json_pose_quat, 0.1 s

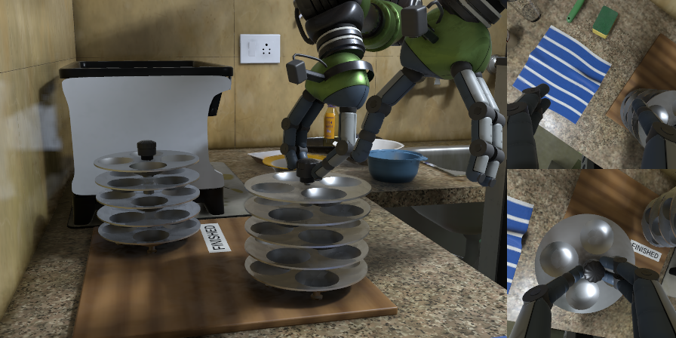R 484 190 1031, 28 -10 -95, 36 -91 20, 20, tips 0 -18 144, 12 19 146, -12 19 146. L 453 392 1078, 31 15 -94, 42 -91 -1, 120, tips 0 69 145, 12 -68 147, -12 -68 147. Camera 769 871 1188, -28 -93 -22, -96 29 0
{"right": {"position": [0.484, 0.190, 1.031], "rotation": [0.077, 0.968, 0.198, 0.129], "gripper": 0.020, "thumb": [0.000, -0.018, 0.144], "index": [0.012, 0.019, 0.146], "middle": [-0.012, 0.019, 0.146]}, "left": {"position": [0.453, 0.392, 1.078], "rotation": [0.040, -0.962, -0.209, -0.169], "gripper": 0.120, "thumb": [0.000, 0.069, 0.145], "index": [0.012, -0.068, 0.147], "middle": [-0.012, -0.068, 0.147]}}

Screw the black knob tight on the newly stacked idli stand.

{"right": {"position": [0.484, 0.189, 1.026], "rotation": [0.111, 0.977, -0.151, 0.098], "gripper": 0.006, "thumb": [0.000, -0.005, 0.139], "index": [0.012, 0.009, 0.142], "middle": [-0.012, 0.009, 0.142]}, "left": {"thumb": [0.000, 0.069, 0.146]}}
